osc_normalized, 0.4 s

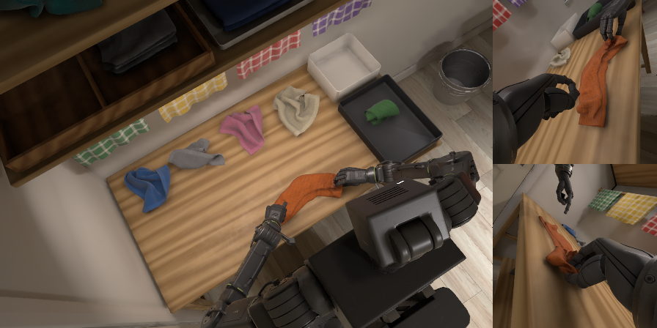R 352 -209 819, 29 46 -84, 46 71 54, 11, tips 13 27 104, 17 51 105, 3 51 105, -11 47 103, -23 48 92. L 354 66 891, 7 -6 -100, -70 70 -9, 0, tips 28 -66 80, 24 -92 102, 5 -33 54, -8 -31 50, -18 -31 46. Base. Camera 57 228 2288, 36 -11 -93, -51 -85 -10

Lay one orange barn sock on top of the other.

[0.013, 0.013, 0.021, 0.000, 0.000, 0.000, 1.00, 0.000, 0.033, 0.002, 0.000, -0.030, 0.002, 0.000, -0.040, 0.002, 0.005, -0.037, 0.001, -0.002, -0.042, -0.005, 0.000, 0.000, 0.000, 0.000, 0.000, 0.000, 1.00, 0.000, 0.000, 0.000, 0.000, 0.000, 0.000, 0.000, 0.000, 0.000, 0.000, 0.000, 0.000, 0.000, 0.000, 0.000, 0.000, 0.000, 0.000]
